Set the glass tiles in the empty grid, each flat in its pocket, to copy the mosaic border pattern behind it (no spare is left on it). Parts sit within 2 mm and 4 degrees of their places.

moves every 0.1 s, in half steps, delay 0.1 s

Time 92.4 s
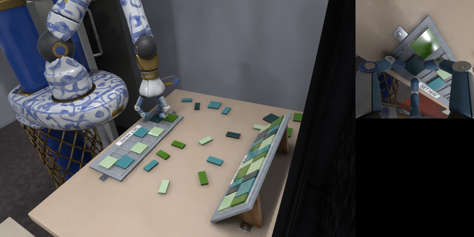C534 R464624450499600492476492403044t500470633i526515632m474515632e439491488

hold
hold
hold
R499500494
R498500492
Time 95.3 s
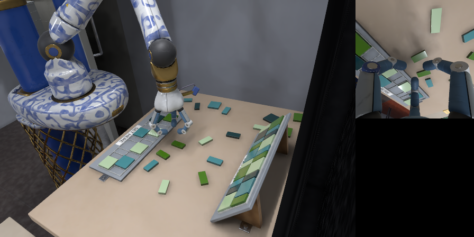C534 R483617410500600497494497400037t500473633i523513633m477513633e452498467

R557508386504484498500
R553512395502484497500
R548514406502486497500
R539518425502490497500
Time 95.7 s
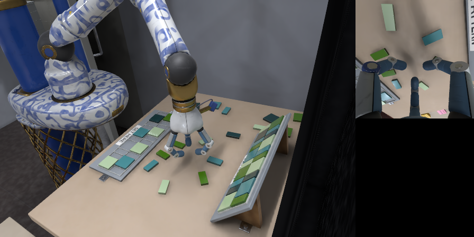C534 R494618387500600500506500400037t500473633i523513633m477513633e460510449

R531520444501492498500
R521520463
R512518479499498497500
R506510492
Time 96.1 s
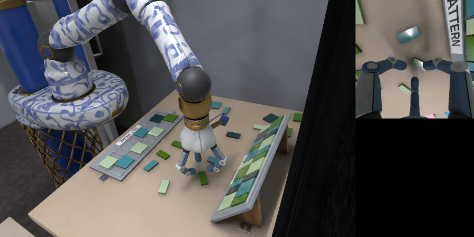C534 R499622375500600501511501401037t500473633i523513633m477513633e463520437

R503506499
hold
hold
hold
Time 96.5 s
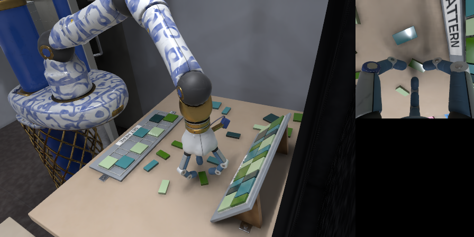C534 R500624375501600501511500401037t500473633i523513633m477513633e463521436

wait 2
R499508502
R499516502
R499522502
R500518500
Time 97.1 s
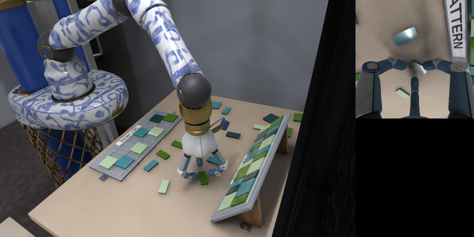C534 R500626375501600501511501401037t500473633i523513633m477513633e463522435

R500510500
R500504500
hold
hold
Rt500503500i497498500m503498500
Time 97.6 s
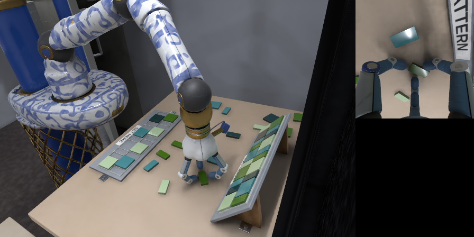C534 R500628375501600501511500401037t500473633i523513633m477513633e464524435

Rt500509500i493496500m507496500
Rt500512500i489494500m511494500
Rt500511500i490494500m510494500
Rt500499499i498499499m502499499
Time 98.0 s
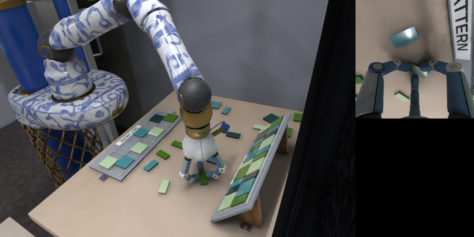C534 R500628375502600501511500401021t500483633i517509634m483509634e464524435

Rt500498497i495498495m505498495
R500502500t500499497i494498494m506497494
hold
hold
